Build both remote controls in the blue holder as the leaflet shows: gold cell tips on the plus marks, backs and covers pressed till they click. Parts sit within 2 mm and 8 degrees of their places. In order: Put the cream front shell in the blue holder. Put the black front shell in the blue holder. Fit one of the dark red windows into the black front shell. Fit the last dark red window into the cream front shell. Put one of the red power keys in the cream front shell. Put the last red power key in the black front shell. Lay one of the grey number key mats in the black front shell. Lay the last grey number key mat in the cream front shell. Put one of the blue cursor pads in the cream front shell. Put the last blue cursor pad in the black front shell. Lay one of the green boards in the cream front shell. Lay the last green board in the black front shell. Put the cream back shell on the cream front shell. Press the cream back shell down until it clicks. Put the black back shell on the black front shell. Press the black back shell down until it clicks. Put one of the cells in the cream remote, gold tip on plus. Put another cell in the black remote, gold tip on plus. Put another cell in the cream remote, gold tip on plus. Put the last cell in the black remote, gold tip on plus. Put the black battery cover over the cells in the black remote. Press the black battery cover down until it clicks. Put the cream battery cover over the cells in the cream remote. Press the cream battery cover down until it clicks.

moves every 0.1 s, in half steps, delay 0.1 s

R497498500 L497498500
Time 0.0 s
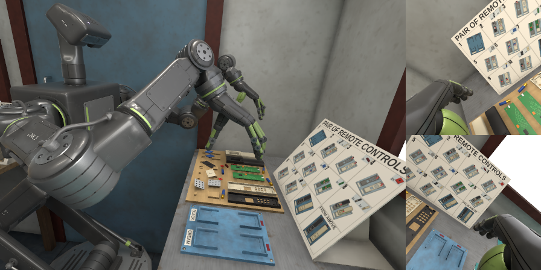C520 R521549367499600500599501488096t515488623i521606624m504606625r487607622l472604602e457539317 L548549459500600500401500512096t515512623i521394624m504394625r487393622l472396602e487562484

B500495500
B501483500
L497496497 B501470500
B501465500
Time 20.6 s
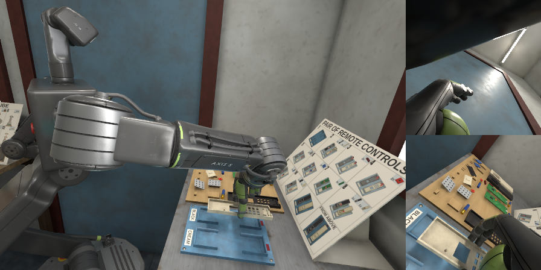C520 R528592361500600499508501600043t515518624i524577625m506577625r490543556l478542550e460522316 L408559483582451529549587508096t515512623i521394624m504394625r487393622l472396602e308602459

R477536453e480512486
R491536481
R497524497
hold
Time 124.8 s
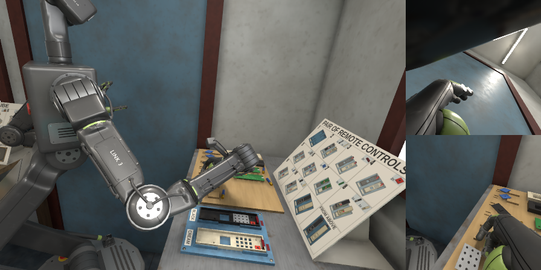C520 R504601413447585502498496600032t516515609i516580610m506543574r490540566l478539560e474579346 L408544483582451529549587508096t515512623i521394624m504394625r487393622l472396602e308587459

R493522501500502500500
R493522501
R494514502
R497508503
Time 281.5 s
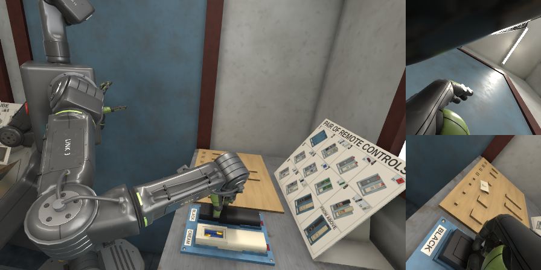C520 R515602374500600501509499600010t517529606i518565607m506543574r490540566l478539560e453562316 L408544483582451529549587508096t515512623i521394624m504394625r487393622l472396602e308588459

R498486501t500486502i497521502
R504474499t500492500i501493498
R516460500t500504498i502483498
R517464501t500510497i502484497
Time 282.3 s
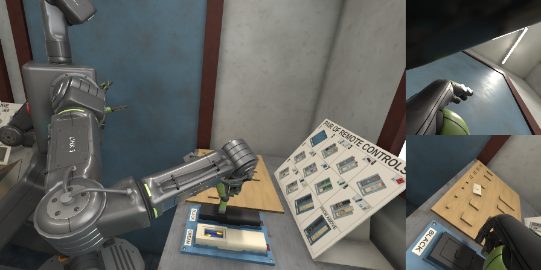C520 R518595374499600500509500600021t516521607i517572608m506543574r490540566l478539560e456559316 L408544483582451529549587508096t515512623i521394624m504394625r487393622l472396602e308587459

R500498518501510502500t500499500i500498500l500500499
R498496547504528502500i500501500l501500500e493502498
R497494575507548502500
R495492597511562501500
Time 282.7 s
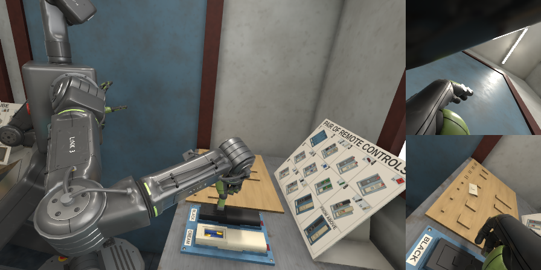C520 R518595380498600502523499597021t516521606i517572608m506543574r490540566l479539560e455559316 L408543483582451529549587508096t515512623i521394624m504394625r487393622l472396602e308587459

R494490612513570499500e505530514
R493490616514572498500e513566542
R494492617514574495500e522598574
R494496620515576492500e536604601
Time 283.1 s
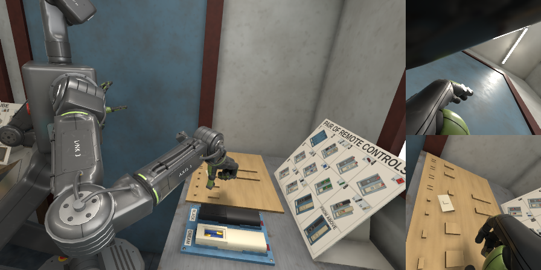C520 R516593403501599511568491572022t516521606i517573608m506543574r490540566l479539560e459571325 L408543483582451529549587508096t515512623i521394624m504394625r487393622l472396602e308587459

R494500620513576491500e541600629
R495512606511568491500
R496524589509554492500
R497536554506532495500
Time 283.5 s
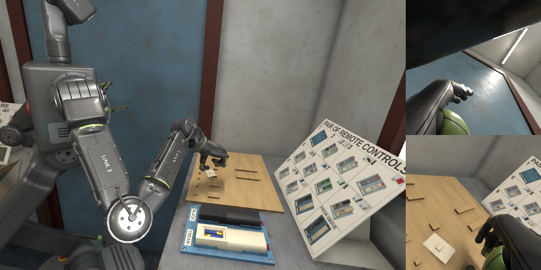C520 R516595427514598515594482527022t516521606i517573608m506543574r490540566l479539560e464590352 L408544483582451529549587508096t515512623i521394624m504394625r487393622l472396602e308587459

R499536523502514496500
R500526506
hold
hold
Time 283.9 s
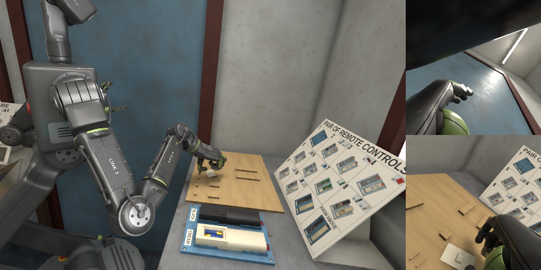C520 R515601432518597515596480517022t516521606i517573608m506543574r490540566l479539560e462594355 L408544483582451529549587508096t515512623i521394624m504394625r487393622l472396602e308587459

hold
R497514508
R495526515
R496526511
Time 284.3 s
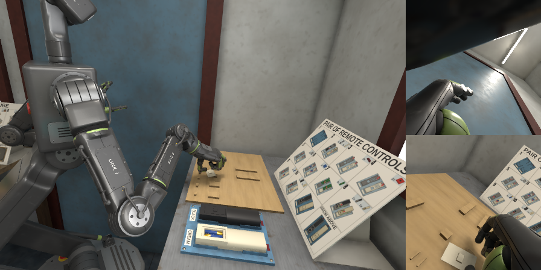C520 R515603433518597515596480517022t516521606i517573608m506543574r490540566l479539560e460595356 L408544483582451529549587508096t515512623i521394624m504394625r487393622l472396602e308587459

R501518504
R504512502
R503506500
R501502502
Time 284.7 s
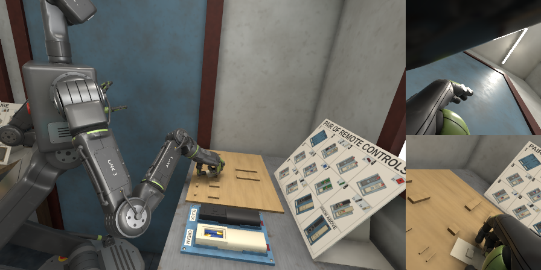C520 R515607434518597515596480517022t516521606i517573608m506543574r490540566l479539560e459595356 L408544483582451529549587508096t515512623i521394624m504394625r487393622l472396602e308587459

hold
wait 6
Rt501505500i501490500
hold
Ri501495500
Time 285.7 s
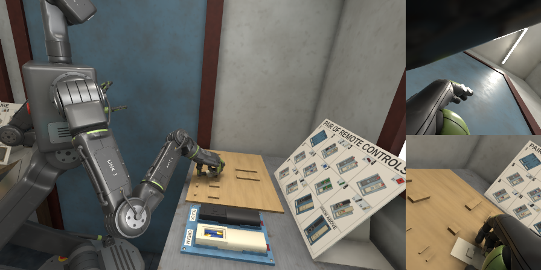C520 R515607434518597515596480517018t517523606i517568608m506543574r490540566l479539560e459595356 L408544483582451529549587508096t515512623i521394624m504394625r487393622l472396602e308587459

Rt500501500
Rt499500499i500497499m500500499r500500499l500500499
Rm500500497r500500497l500500498
Rt500501499i500496499l500500497
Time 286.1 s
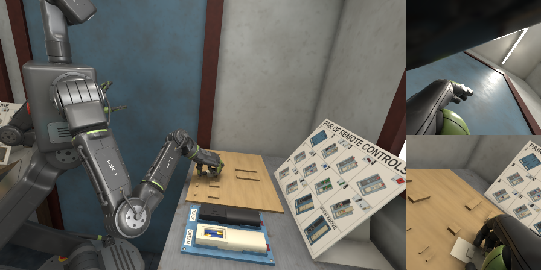C520 R515607434518597515596480517016t517524606i517566608m506543573r490540565l479539559e459595356 L408544483582451529549587508096t515512623i521394624m504394625r487393622l472396602e308587459

Rm500500497r500500497
Rm500500497l500501498
Rr500501498l500501498
hold
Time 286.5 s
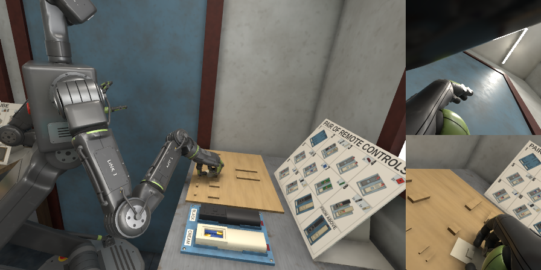C520 R515607434518597515596480517016t517524606i517566608m506543569r490541561l479540555e459595356 L408544483582451529549587508096t515512623i521394624m504394625r487393622l472396602e308587459

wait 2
R501496502
R498492501
R497486503
R497480503
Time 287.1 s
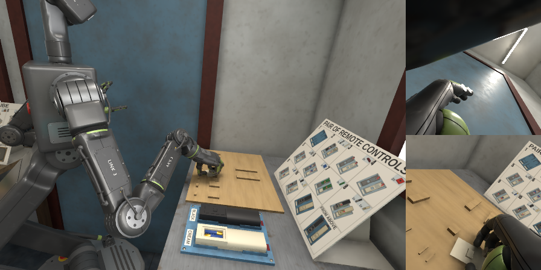C520 R515606434518597515596480517016t517524606i517566608m506543569r490541561l479540555e460595356 L408544483582451529549587508096t515512623i521394624m504394625r487393622l472396602e308587459

R496476501
R496480501
hold
hold
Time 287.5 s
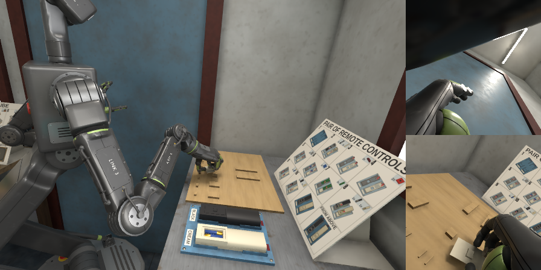C520 R514602434518597515596480517016t517524606i517566608m506543569r490541561l479540555e461595357 L408544483582451529549587508096t515512623i521394624m504394625r487393622l472396602e308587459

hold
R503480482500492503500e512482471
R503460458501480504500
R502458424500464506500
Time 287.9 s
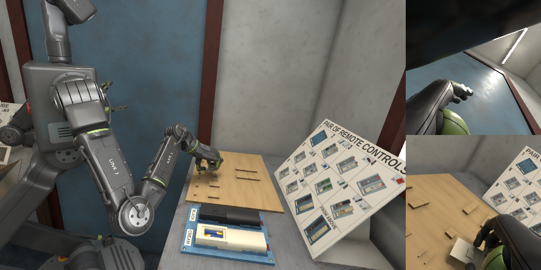C520 R514599431516597516596481521016t517524606i517566608m506543569r490541561l479540555e463591351 L408544483582451529549587508096t515512623i521394624m504394625r487393622l472396602e308587459

R502466400499454508500
R503472391498448510500e459402360
R502478394498446510500e446418393
R504484393498446510500e444444427
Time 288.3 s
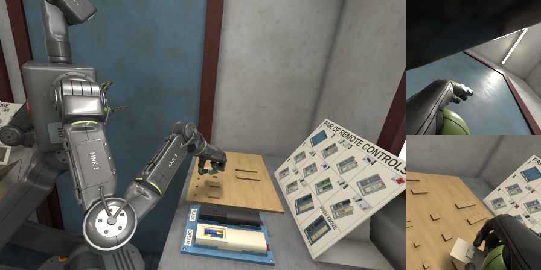C520 R514593410504598518584487553016t517524606i517566608m506543569r490541561l479540555e455572323 L408544483582451528549587508096t515512623i521394624m504394625r487393622l472396602e308587459

R504488387497446508500e453466456
R503494383495444510500e470480475
R503498383494442511500
R502504384492440509500
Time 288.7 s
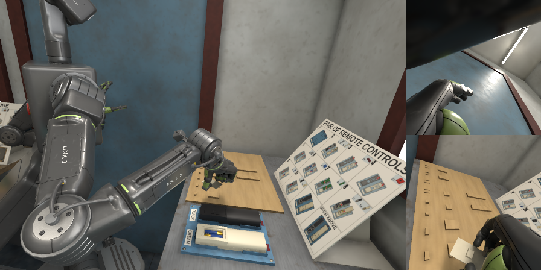C520 R514591384491598515556493582016t517524606i517566608m506543569r490541561l479540555e448566316 L408544483582451529549587508096t515512623i521394624m504394625r487393622l472396602e308587459

R502510384491440508500
R500518394491446508500
R500526409492454507500
R500534439493468504500
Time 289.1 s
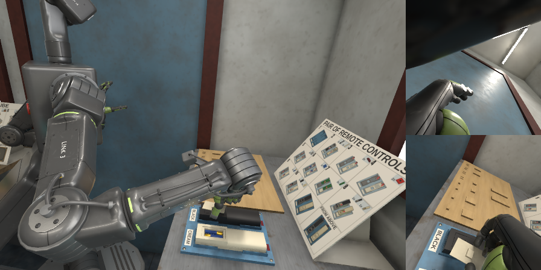C520 R514594360482598505519498598016t517524606i517566608m506543569r490541561l479540555e452561315 L408544483582451529549587508096t515512623i521394624m504394625r487393622l472396602e308587459

R499536472494484502500
R498528491
hold
hold
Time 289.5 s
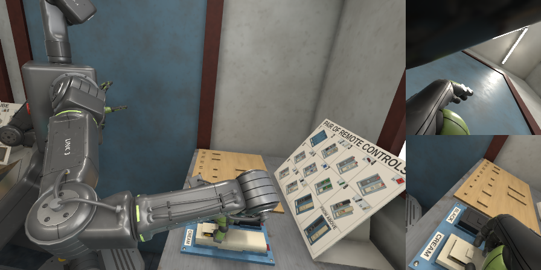C520 R514600353480598501508501600016t517524606i517566608m506543569r490541561l479540555e453561315 L408544483582451529549587508096t515512623i521394624m504394625r487393622l472396602e308587459

hold
R501504504497498503500
R501508504
R503508503
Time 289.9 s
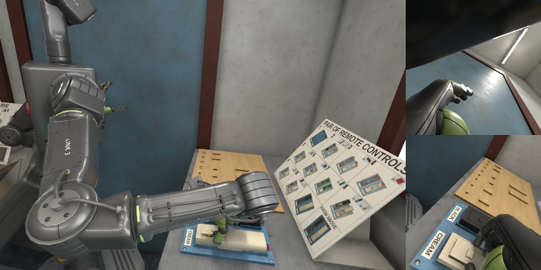C520 R514601353479598500507502600016t517524606i517566608m506543569r490541561l479540555e454560316 L408544483582451529549587508096t515512623i521394624m504394625r487393622l472396602e308587459

hold
R500500503
hold
hold
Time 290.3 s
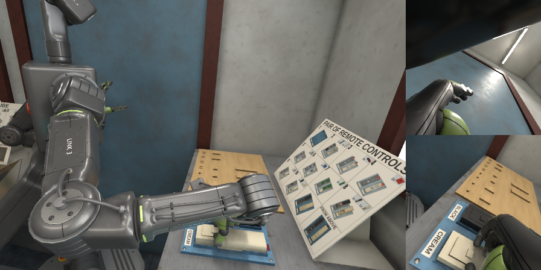C520 R514602353479598499507502600016t517524606i517566608m506543569r490541561l479540555e454560316 L408544483582451529549587508096t515512623i521394624m504394625r487393622l472396602e308587459

hold
Rt500501500i501498499
Rt500500499i500499500
Rt500498500i500502500
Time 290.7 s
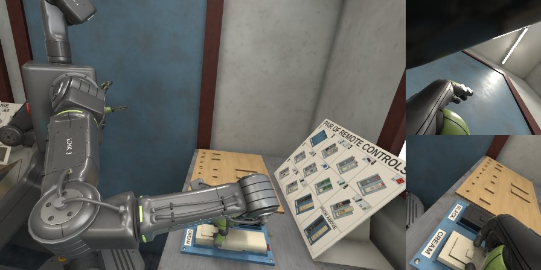C520 R514602353479598500507502600016t517524607i518566608m506543569r490541561l479540555e454560316 L408544483582451529549587508096t515512623i521394624m504394625r487393622l472396602e308587459

Rt499495501i499505500
Rt499496500i499507499m500500501r500500501
Rt499500500m500500503r500500502l500500502
Rm500500504
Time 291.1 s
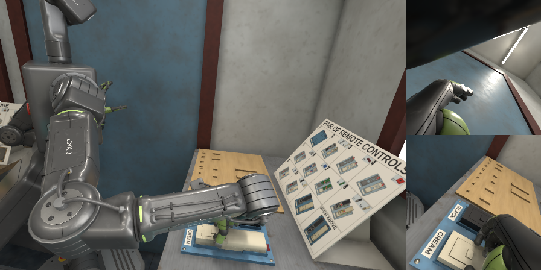C520 R514602354479598500507502600023t517520607i517571608m506543569r490541561l479540555e454560316 L408544483582451529549587508096t515512623i521394624m504394625r487393622l472396602e308587459

Rm500500504r500500502
R500496503r500500502l500500502
R500492503
R501486502r500500502
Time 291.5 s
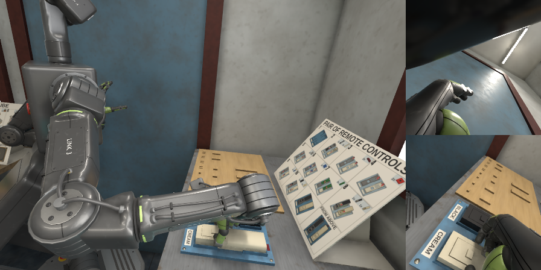C520 R514601354479598500507502600021t516521607i517573607m506543574r490541564l478540558e454560316 L408544483582451529549587508096t515512623i521394624m504394625r487393622l472396602e308587459

R501478502l500499501
R500476503r500499501
R500480503
R500486503
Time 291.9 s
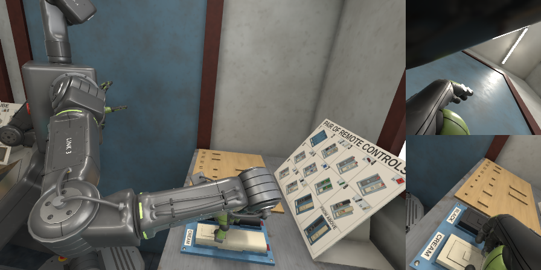C520 R514597354479598500507502600021t516521607i517573607m506543574r491540566l478539559e454559315 L408544483582451529549587508096t515512623i521394624m504394625r487393622l472396602e308587459

hold
hold
hold
R498506501501500492500t501512500i501489501
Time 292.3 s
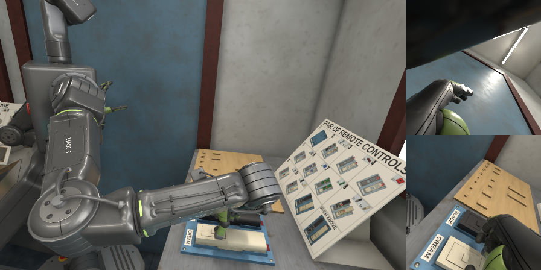C520 R514596354479598499507502600021t516521607i517573607m506543574r491540566l478539559e454559315 L408544483582451529549587508096t515512623i521394624m504394625r487393622l472396602e308587459

R496514501500502479500
R493518501500502473500t501505499i500499499l501500500
R492516499500502476500t501506496i501494495m500500498r500500498l501500499e456528499
R497514500500502484500t500502500i500497500m500500501r499500500l501500500
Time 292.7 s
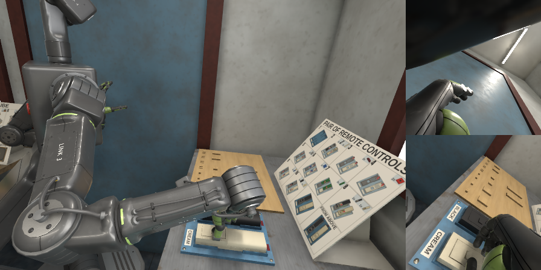C520 R513600353496600500508500600007t517532606i518565606m506543573r491540565l479539559e446566315 L408544483582451529549587508096t515512623i521394624m504394625r487393622l472396602e308587459

R501512502t500499499i501492498m500500499r500500499
R503512503t500496502i500499502m500500501r500500501l500500501
R501516502t501502499i501497499
R500518503t501512495i501491496m500501498r500501498l500500498
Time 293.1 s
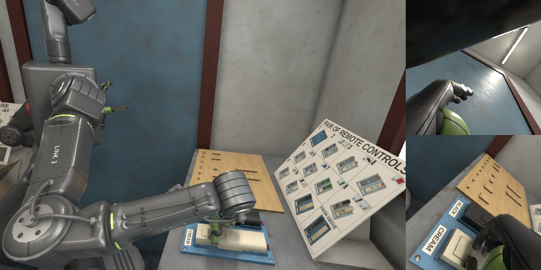C520 R513602353499600500509500600004t518532605i519559606m506543573r490540566l479539559e445567315 L408544483582451529549587508096t515512623i521394624m504394625r487393622l472396602e308587459

R498524501t501515494i502488495m500500497r500500497
R498528501t501512495i502490496m500500497l501500497
R498532501t501511496i501491497m500500497r500500497l501501497
Rt501509497i501492498m500500497r500500497
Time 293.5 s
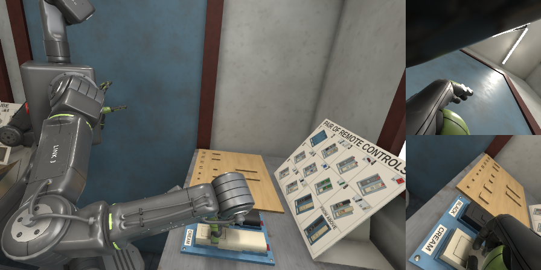C520 R513603353500600500509500600002t518534604i519559605m506543570r490540562l479539556e445567316 L407544483582451529549587508096t515512623i521394624m504394625r487393622l472396602e308587459

Rt501508498m500500497r500500497l500500498
Ri501493499m500500497r500500497l500500498
Rm500500497l500500498
R498528501t501506498i501495499
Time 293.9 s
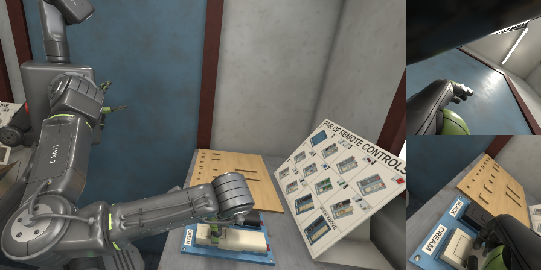C520 R513603353500600500509500600002t518534604i519559605m507544566r491540559l479540553e445567316 L408544483582451529549587508096t515512623i521394624m504394625r487393622l472396602e308587459

R498516501t500502500i500498500m500500501r500500501l500500501
R498500501t500499500i500501500m500500502
R498486501t500496501i500503500
R501472502t499494501i499505500
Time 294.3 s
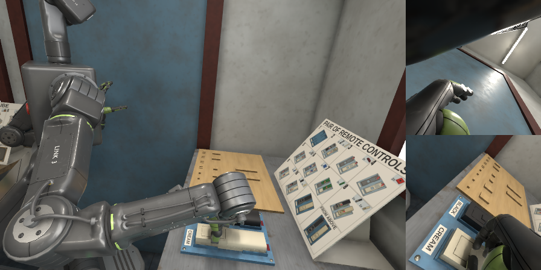C520 R513602353498600500509500600004t518533604i519560605m506543567r491540560l479540554e445567316 L408544483582451529549587508096t515512623i521394624m504394625r487393622l472396602e308587459

R510460502t499490503i498510502m500500504r500500502l500500502
R517460501t499492502m500500505r500501503
R515474502t500495501i499506502m500500505r500500504
Rm500500503r499501503l500500502
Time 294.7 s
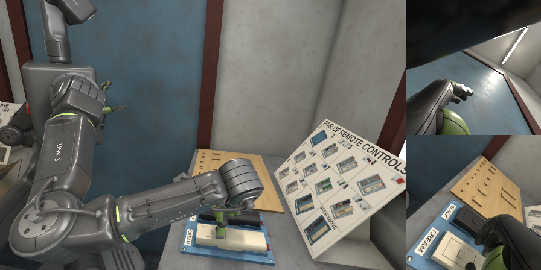C520 R516595353499600500509500600018t517523607i517570607m506543572r491540563l478540556e448564315 L408544483582451529549587508096t515512623i521394624m504394625r487393622l472396602e308587459

Rm500500502r499500502
Ri500501500r500500502l500500502
Rm500500501
Rl500500501
R498484504t498494500i499506500r500500501
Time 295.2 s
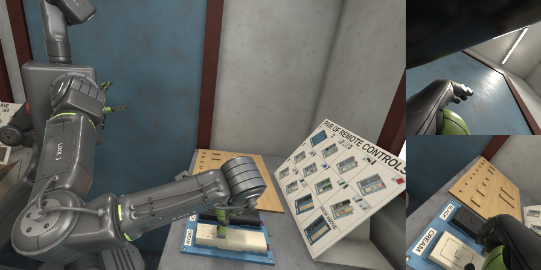C520 R516595353499600500509500600020t517523607i517571607m506543574r490540565l478540558e448564315 L408544483582451529549587508096t515512623i521394624m504394625r487393622l472396602e308587459

R494456505
R482432510t499495500l501499501
R469420519e499486493
R456420526e496488493
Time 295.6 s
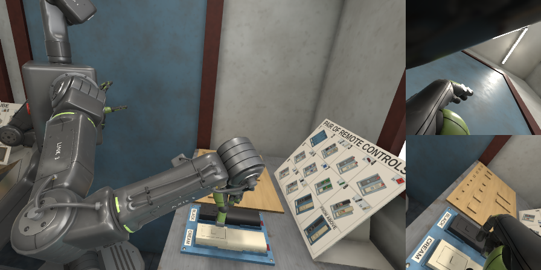C520 R512582355499600500509500600028t516517607i516577607m506543574r490540566l479539559e449562314 L408544483582451529549587508096t515512623i521394624m504394625r487393622l472396602e308587459

R449426529
R452440527e493494495
R460454524e491484489
R473470518e491484489
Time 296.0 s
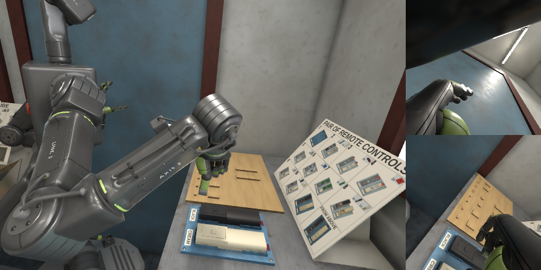C520 R502569360499600499509501600029t516516607i516577607m506543574r490540566l479539559e447560313 L408544483582451529549587508096t515512623i521394624m504394625r487393622l472396602e308587459

hold
R500496503
hold
hold
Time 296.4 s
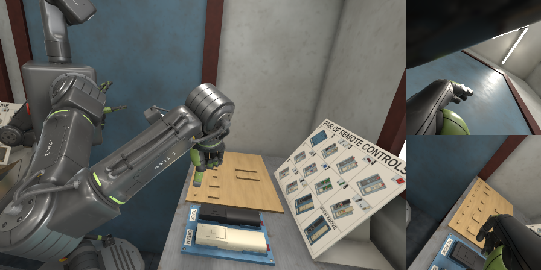C520 R501567361499600500509501600029t516516607i516577607m506543574r490540566l479539559e446559312 L408544483582451529549587508096t515512623i521394624m504394625r487393622l472396602e308587459

hold
hold
hold
hold
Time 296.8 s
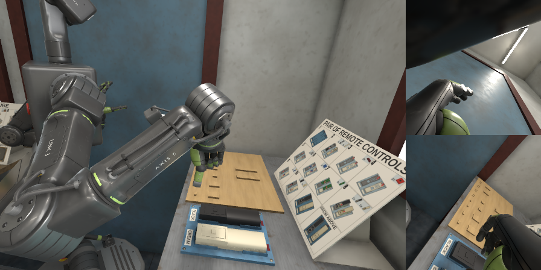C520 R501567361499600500509501600029t516516607i516577607m506543574r490540566l479539559e447559312 L408544483582451529549587508096t515512623i521394624m504394625r487393622l472396602e308587459

hold
hold
hold
hold
